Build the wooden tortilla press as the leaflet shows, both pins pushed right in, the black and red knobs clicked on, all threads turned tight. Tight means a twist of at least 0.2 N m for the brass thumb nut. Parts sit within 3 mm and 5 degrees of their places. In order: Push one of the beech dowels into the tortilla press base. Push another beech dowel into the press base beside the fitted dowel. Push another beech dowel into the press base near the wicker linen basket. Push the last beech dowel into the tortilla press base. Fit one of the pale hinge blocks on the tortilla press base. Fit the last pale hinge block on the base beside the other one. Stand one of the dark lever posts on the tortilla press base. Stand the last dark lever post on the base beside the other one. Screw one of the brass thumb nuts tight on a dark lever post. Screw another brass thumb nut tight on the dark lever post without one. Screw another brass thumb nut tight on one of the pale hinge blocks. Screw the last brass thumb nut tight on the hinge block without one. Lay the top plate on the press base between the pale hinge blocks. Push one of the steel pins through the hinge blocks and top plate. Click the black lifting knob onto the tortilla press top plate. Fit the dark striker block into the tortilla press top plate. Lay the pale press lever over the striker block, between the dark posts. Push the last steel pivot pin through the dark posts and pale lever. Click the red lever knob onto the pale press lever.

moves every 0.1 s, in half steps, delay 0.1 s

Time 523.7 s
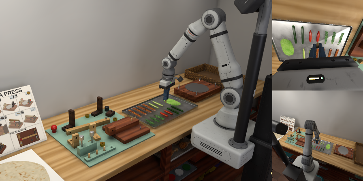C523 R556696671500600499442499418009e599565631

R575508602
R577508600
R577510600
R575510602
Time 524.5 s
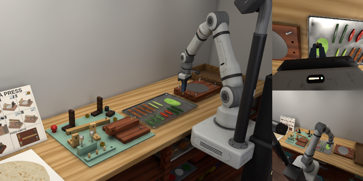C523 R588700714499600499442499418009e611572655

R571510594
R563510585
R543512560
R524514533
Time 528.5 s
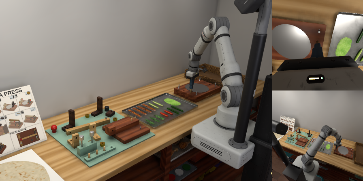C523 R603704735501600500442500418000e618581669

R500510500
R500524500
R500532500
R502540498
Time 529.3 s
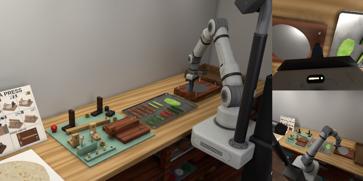C523 R603709735500600501442501418000e617584673

R500520498
R500506500
R500502500
hold
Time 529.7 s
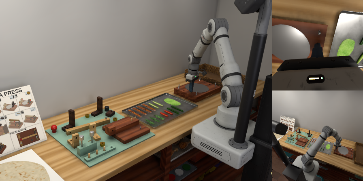C523 R603709735501600500442500418000e617584672

hold
R500490496
R493480490500500500530
R479470473
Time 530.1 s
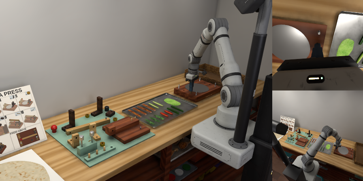C523 R603708735501600500442500418000e617583672

R461470450
R442478425
R427488408
R423494402
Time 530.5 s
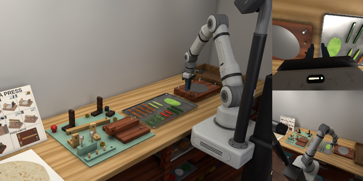C523 R593703722501600500442501418029e614577663

R423494402
R423494402
R423494400
R423494400
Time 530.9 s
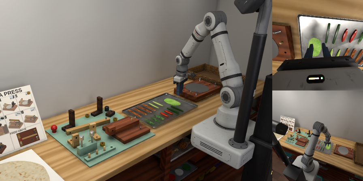C523 R577702701501600500442501418030e607571651

R423494402
R421494402
R421494400
R423494400
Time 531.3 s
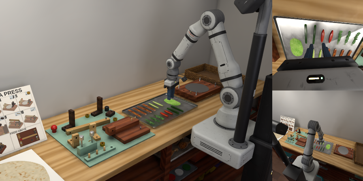C523 R560700679501600500442501418030e600568640

R423494400498500502500
R421494400
R421496400
R421500402
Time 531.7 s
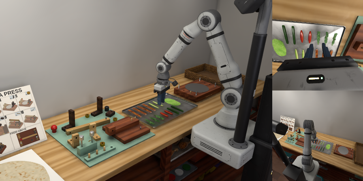C523 R544699657501600500442501418030e593567629

R421502402
R421506400
R421510400
R421512400
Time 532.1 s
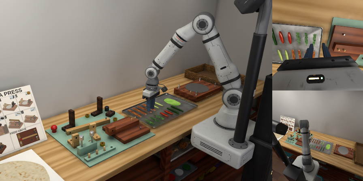C523 R527700636501600500442501418030e585569620

R421512402
R421512402
R421512400
R421510400
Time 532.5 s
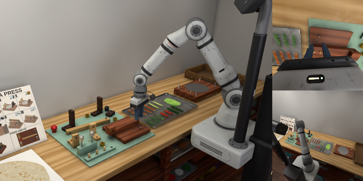C523 R511702615501600500442501418030e574574611

R421510402
R421512402
R423512400
R423512400
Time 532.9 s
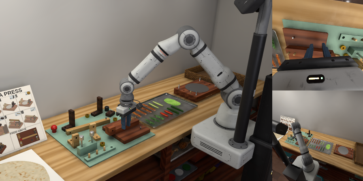C523 R494705593501600500442501418030e564583600

R423510402
R425512406
R429512412
R446512431
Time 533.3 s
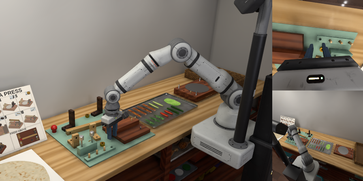C523 R478707572501600500442501418030e554595589

R466510454
R483508479
R494506494
hold
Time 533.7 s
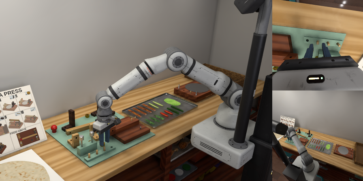C523 R471710563501600500442501418030e549604583

hold
R500498500
hold
R500502500
R500514500
R500526500
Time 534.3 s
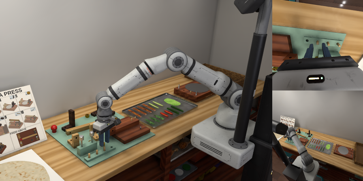C523 R471710563501600500442500418030e549605583

R500530500
R500528502
R500518502
R500506500
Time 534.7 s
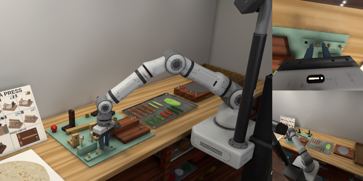C523 R471716563501600500442501418030e547608583

hold
R502500500500498500470
R500500500
R500500500500500500500
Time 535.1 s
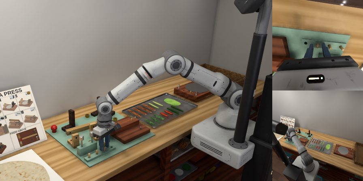C523 R471717563501600500443501418028e547608583

hold
hold
hold
hold
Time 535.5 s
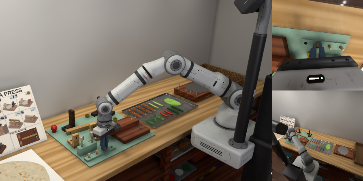C523 R471717563501600500443501418009e547608583

hold
R500480500
R502462504
R513446517
R526442539
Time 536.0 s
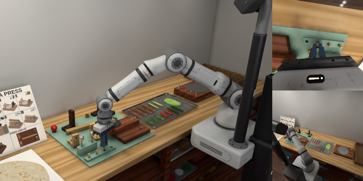C523 R471711564501600500443500418009e548606583

R543450566
R559466587
R565476599
R567478601
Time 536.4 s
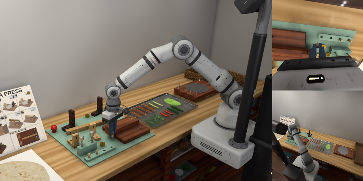C523 R481702579500600500443500418009e556592591

R569480601
R569480603
R569478603
R567478603
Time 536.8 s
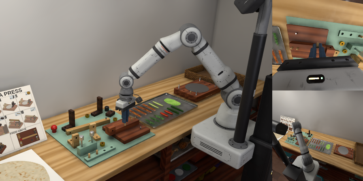C523 R496698602500600499443500418009e566580602

R569478603
R569478603
R569478603
R567478601
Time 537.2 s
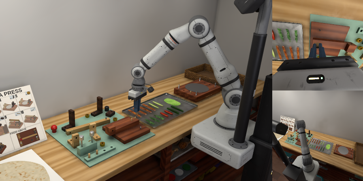C523 R511693624500600499443500418009e578572612

R567478601
R567480603
R568482605
R568488605
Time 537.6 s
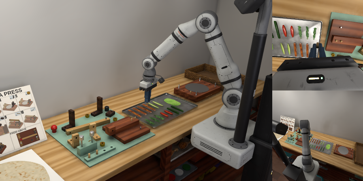C523 R526689646500600499443499418009e589567620

R567498603
R569510603
R568514605
R568518605
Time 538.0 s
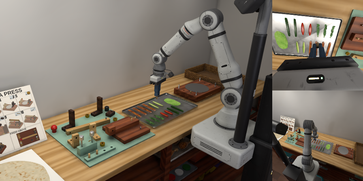C523 R541689668500600499443499418009e596566628

R568518605
R568518605
R568518605
R570520605
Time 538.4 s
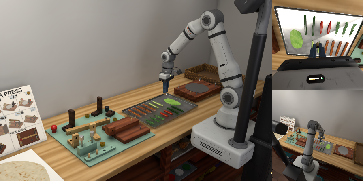C523 R556693690500600499443499418009e599568640

R570518607
R568518607
R568518605
R568518605
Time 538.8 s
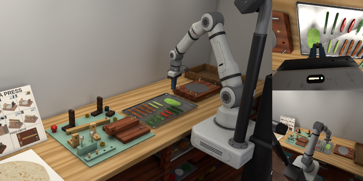C523 R571697713500600499443499418009e604573652

R570518605
R568520605
R563520597
R557518585
